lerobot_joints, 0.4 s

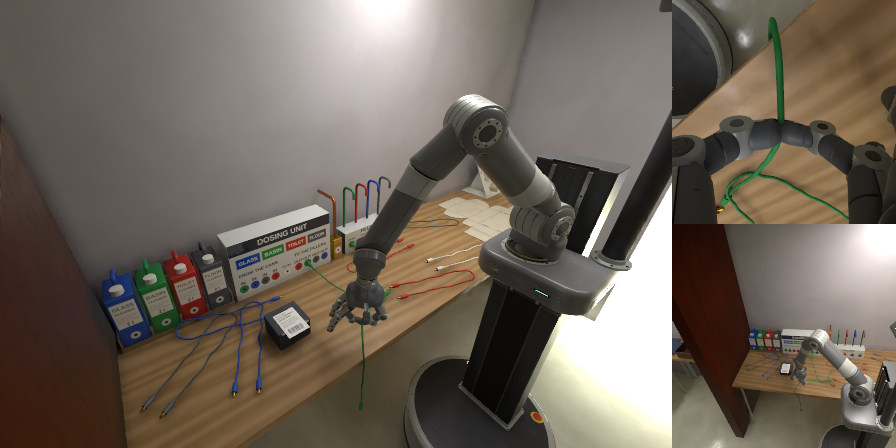R joints 17 41 -14 116 7 25 -5, 480 -250 99, 1 -8 -100, 75 -65 6, 0, tips 0 -14 158, 30 95 176, 0 5 160, -30 95 176. Torso joints 862. Base. Camera 941 273 841, -50 -72 -48, -81 58 -1
{"j1.pos": 16.7, "j2.pos": 40.9, "j3.pos": -13.7, "j4.pos": 116.1, "j5.pos": 7.4, "j6.pos": 25.1, "j7.pos": -4.9, "grip.pos": 0, "thumb_x.pos": 0.0, "thumb_y.pos": -13.9, "thumb_z.pos": 157.6, "index_x.pos": 30.3, "index_y.pos": 94.7, "index_z.pos": 176.0, "middle_x.pos": 0.0, "middle_y.pos": 5.0, "middle_z.pos": 160.5, "ring_x.pos": -30.3, "ring_y.pos": 94.5, "ring_z.pos": 176.4, "t1.pos": 861.8, "forward.pos": 0.0, "left.pos": 0.0, "turn_left.pos": 0.0}

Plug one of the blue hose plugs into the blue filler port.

{"j1.pos": 15.7, "j2.pos": 35.2, "j3.pos": -15.3, "j4.pos": 112.5, "j5.pos": 1.5, "j6.pos": 35.9, "j7.pos": -9.1, "grip.pos": 0, "thumb_x.pos": 0.0, "thumb_y.pos": 3.1, "thumb_z.pos": 146.4, "index_x.pos": 30.3, "index_y.pos": 94.8, "index_z.pos": 175.9, "middle_x.pos": 0.0, "middle_y.pos": -22.0, "middle_z.pos": 139.4, "ring_x.pos": -30.3, "ring_y.pos": 95.0, "ring_z.pos": 176.0, "t1.pos": 861.9, "forward.pos": -0.2, "left.pos": 0.0, "turn_left.pos": 0.0}
